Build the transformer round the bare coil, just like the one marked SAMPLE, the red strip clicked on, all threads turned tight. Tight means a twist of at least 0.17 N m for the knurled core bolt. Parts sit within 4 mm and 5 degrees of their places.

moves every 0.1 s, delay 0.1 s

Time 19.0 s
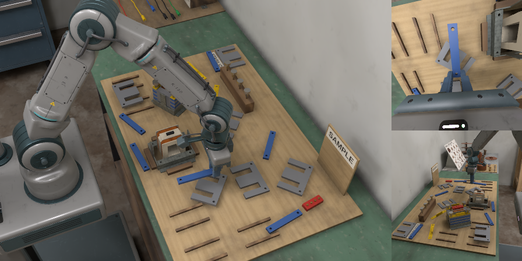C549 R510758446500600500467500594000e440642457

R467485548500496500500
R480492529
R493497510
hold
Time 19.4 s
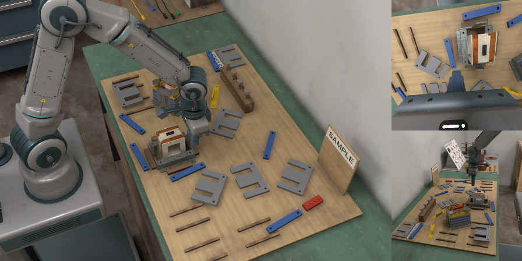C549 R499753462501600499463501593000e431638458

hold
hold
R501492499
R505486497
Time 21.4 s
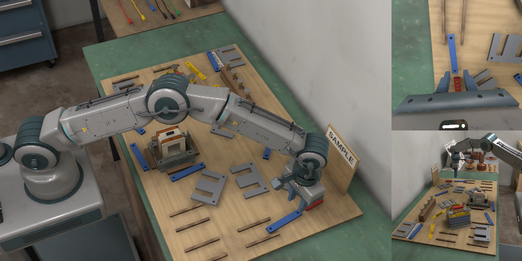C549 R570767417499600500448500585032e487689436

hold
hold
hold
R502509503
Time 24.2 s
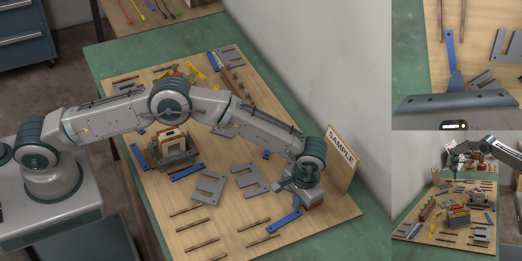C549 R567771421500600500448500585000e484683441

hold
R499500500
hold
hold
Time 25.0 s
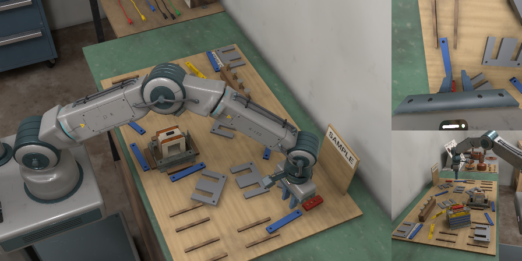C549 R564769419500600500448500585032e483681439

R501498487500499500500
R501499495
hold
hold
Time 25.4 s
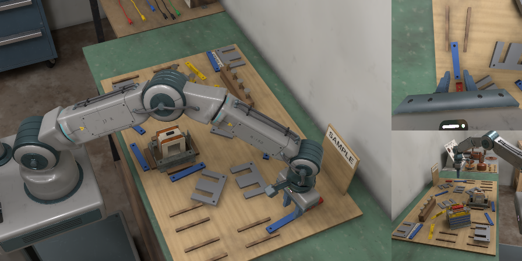C549 R565768414500600500447500585032e484682437

hold
R500508499
R500516499
R500521500
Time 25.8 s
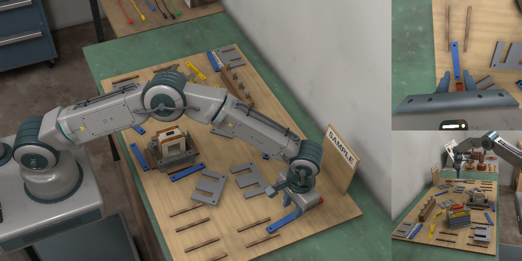C549 R565771414500600500447500585032e484683437

R500520501
R499516500
R500512499
R500507500
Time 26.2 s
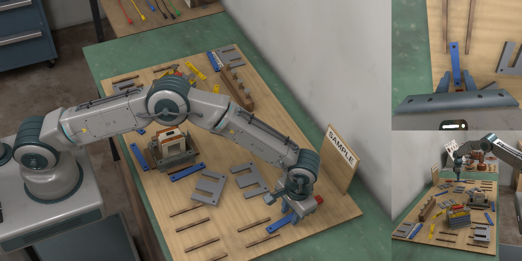C549 R564778414500600500447500585032e486686437

R500505501
hold
hold
R500500500500500500468
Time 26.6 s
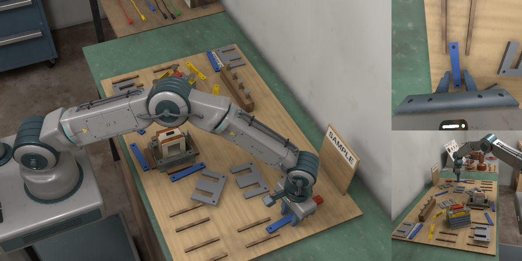C549 R565779415500600500447500585032e486687437

hold
hold
hold
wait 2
R500493499
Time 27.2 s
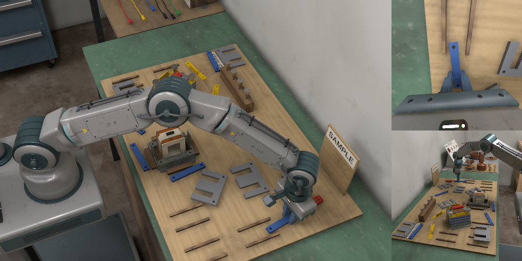C549 R565779415500600500447500585018e486687437

R499485500
R493478505500501500500
R485477512
R473480522500502500500
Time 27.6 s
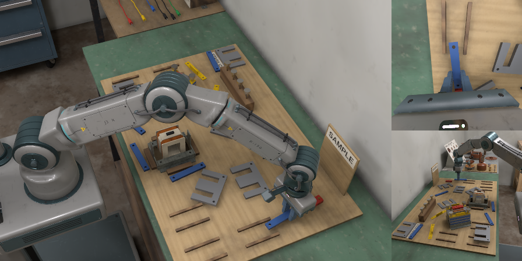C549 R562772416500600500448500585018e483680439

R463484529500502500500
R456487534500503501500
R455487535500503501500e468463526
R455487535500503501500
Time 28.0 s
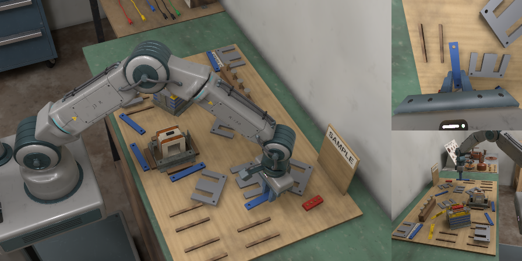C549 R546767429500600500451500587018e471664448

R455487535
R455487535500503501500
R455487534500503501500
R455487535500503500500
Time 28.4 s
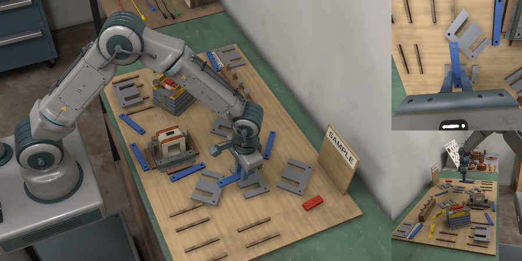C549 R528761443500600500455500589018e457652455

R455488535500503500500
R456488535500503501500
R456488534500503501500
R458488533
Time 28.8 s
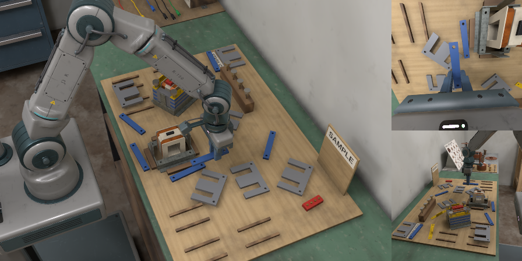C549 R510757457501600500459500591018e441642459

R461489530500502501500
R471492523500502501500
R481495514
R491498506
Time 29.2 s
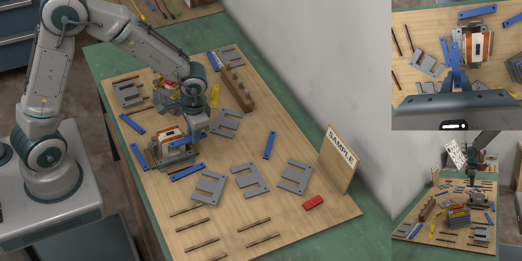C549 R497753467500600500461500592018e430638458

hold
hold
hold
R501505500
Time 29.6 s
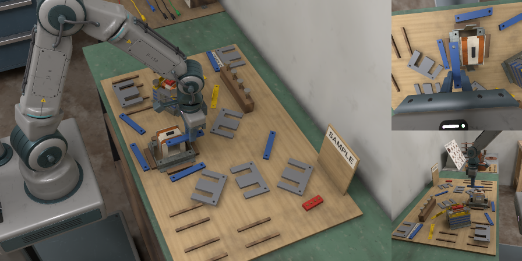C549 R497753467500600500461500592018e430638458

R501511501
R500520501
R500525500e514509512
R499529499
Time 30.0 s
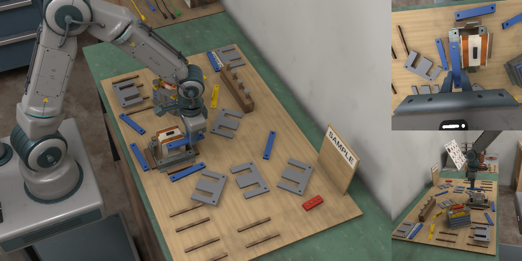C549 R497761467500600500461500592018e434640461

R500529500
R500525501
R500520501
R499513501
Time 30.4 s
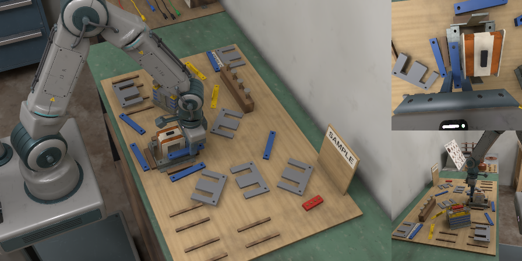C549 R497771468500600500461500592018e441644465

R499507500500501500510
R499502500500501500505
R500500500
R500500500
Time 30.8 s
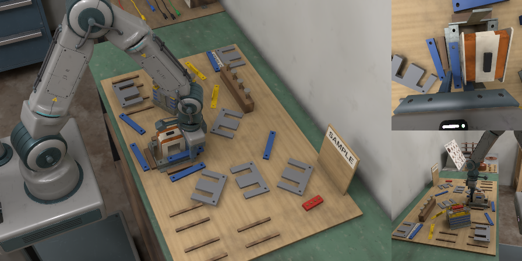C549 R497773468500600500461500592023e442645465

hold
R500500500
R502499501
R509499504
R516499506
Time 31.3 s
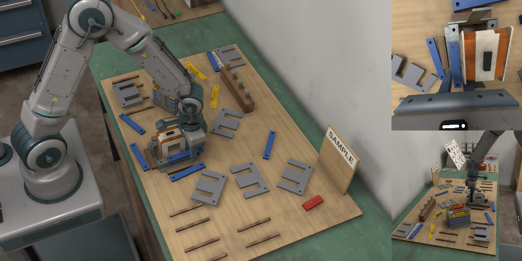C549 R498773468500600500461500592023e442646466

R518500507
R515500506
R509500504
hold
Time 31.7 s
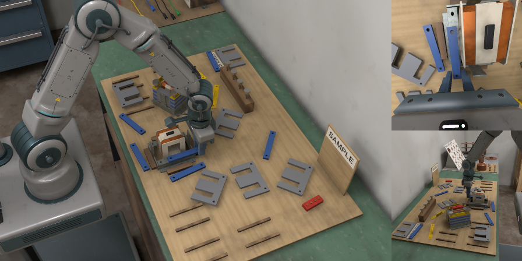C549 R504773471500600500462500592023e446648468

hold
hold
R500500500500500500477
hold
hold
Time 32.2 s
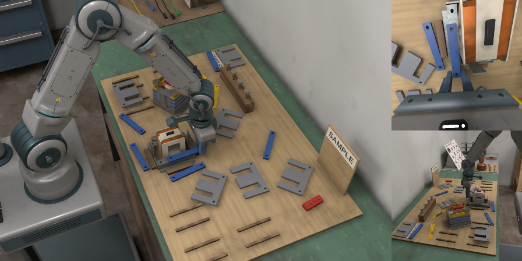C549 R504773471500600500462500592018e446648468

hold
R497500499
R493500497
R489500495
R486500494
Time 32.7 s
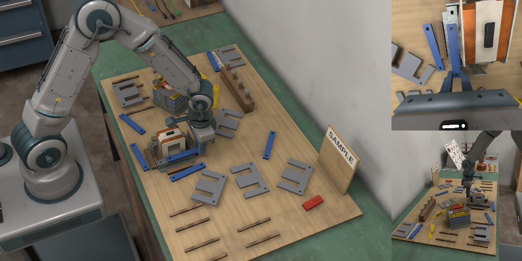C549 R502773470500600500462500592018e445647467

R486500494
R487500495
R492500497
hold
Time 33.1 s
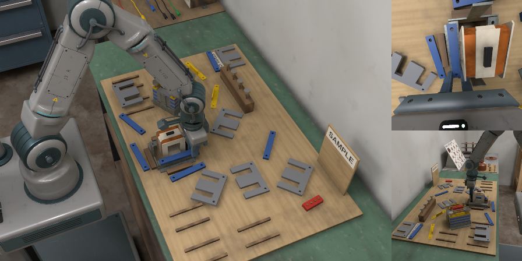C549 R497773468500600500461500592018e442645465

hold
hold
R499500500500500500510
R499500500500500500505
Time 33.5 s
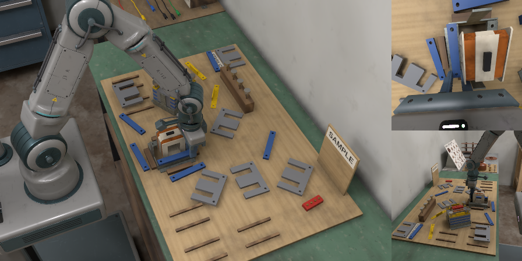C549 R497773468500600500462500592028e442645465

hold
hold
R501494500
R501485499
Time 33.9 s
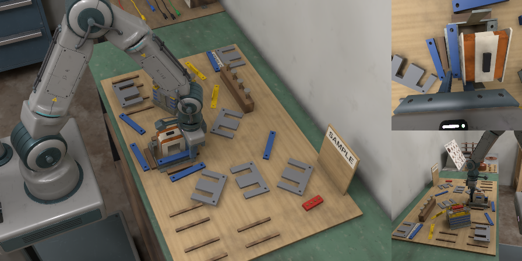C549 R497772468500600500462500592023e441645465

R500471499
R500457499
R503457494500504500500
R508470485499510501500
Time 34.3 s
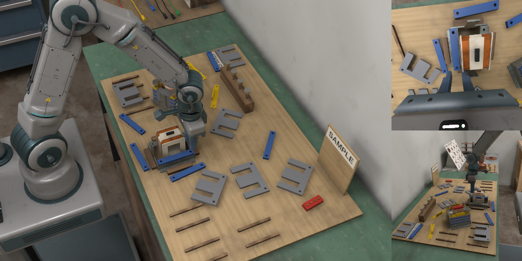C549 R497757467500600500463500593023e432639460

R514492473498519501524
R521510461497528501500
R524522452496535500500e533517512
R525527448495537500500
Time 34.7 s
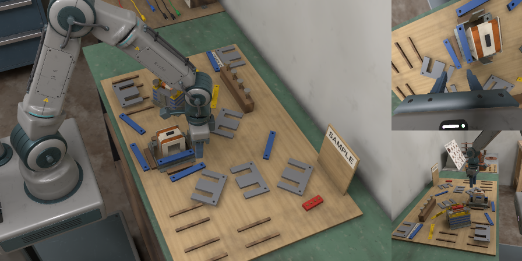C549 R504759453499600497498503600047e439642461

R521524456496531500500
R515517468497522499500
R509509482498513499500
R503504493
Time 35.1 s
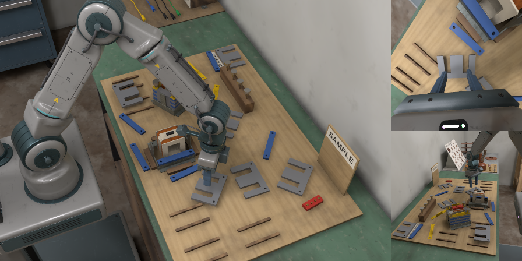C549 R511766439497600493531508595047e450649463

hold
R500500500
hold
R500501500
R501508501
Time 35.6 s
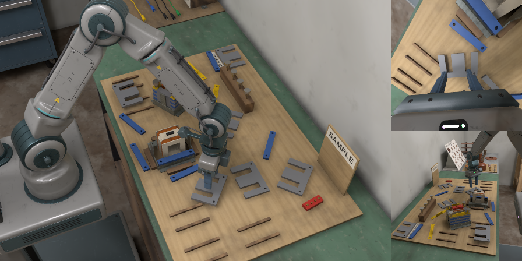C549 R511767438497600493532508594047e450649463

R501516503
R501520502
R500520501
R499516499500500499500
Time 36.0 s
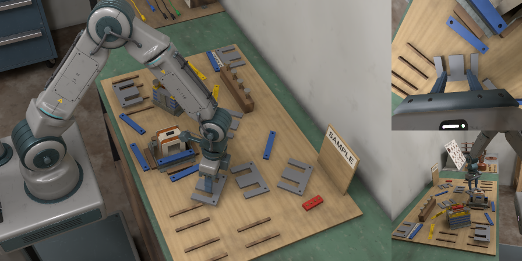C549 R512774439497600493532508594047e455653464

R499513499
R500507499
R500504500
hold
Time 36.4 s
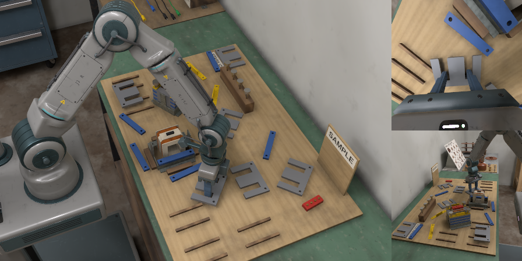C549 R511778439498600493532508594047e457654464

hold
hold
R500500500500500500460
R500500500500500500460
R500500500500500500463
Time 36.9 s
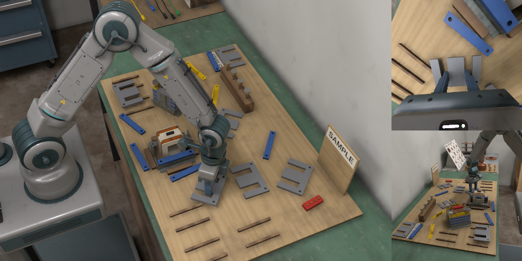C549 R511778439498600493532508594038e457654464

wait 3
R500493500
R499485501500499500500
R496475506500492500500
R491468513501484501500
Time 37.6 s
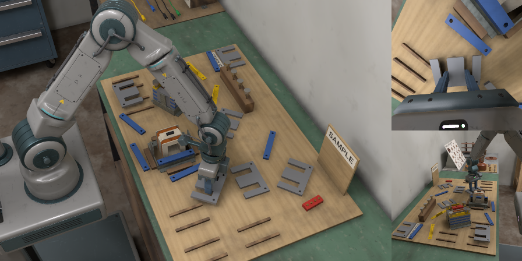C549 R511773440498600492528508596038e453651464

R485462522502474502500
R480459528502467502500
R476460534502460502500
R475464536502457502500
